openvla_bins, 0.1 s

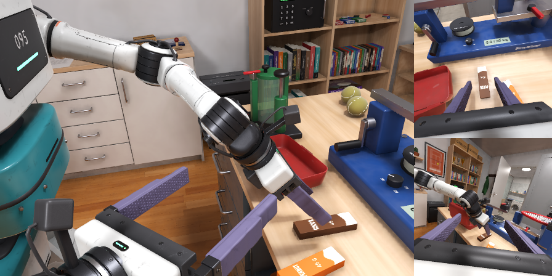R 17 68 418, 62 -36 69, 78 18 -61, 128. L 204 127 626, 68 59 44, 16 46 -87, 66. Camera 500, -8 -87 -48

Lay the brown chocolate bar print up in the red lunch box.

128 128 128 128 128 128 255 130 130 129 128 128 128 132
